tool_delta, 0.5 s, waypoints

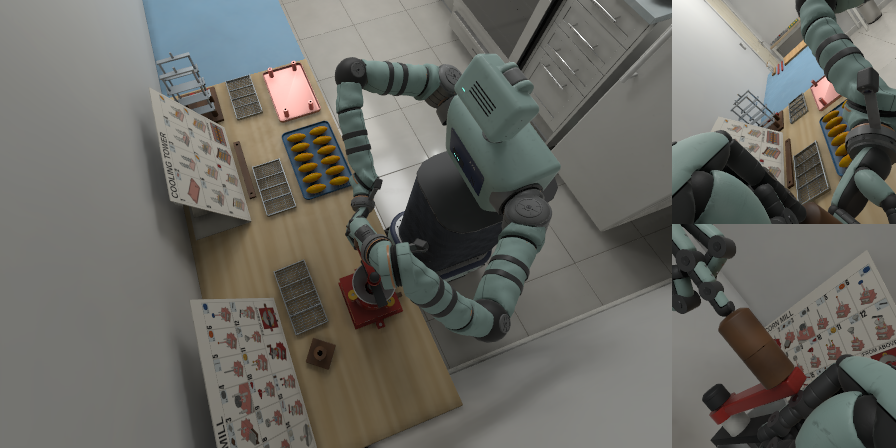R 64 831 278, 50 7 -86, -86 0 -50, 0, tips 11 32 104, 18 40 105, 3 40 104. L 34 737 280, -6 98 19, 58 19 -80, 0, tips 18 -37 67, 14 -40 105, 5 -37 62. Base. Camera 1047, -3 92 39, 100 3 0

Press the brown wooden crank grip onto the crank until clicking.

R497498504497499500500t501503499i501503500m500500500 L502492461500500500500t500499501i500500500m500500500 B500500500
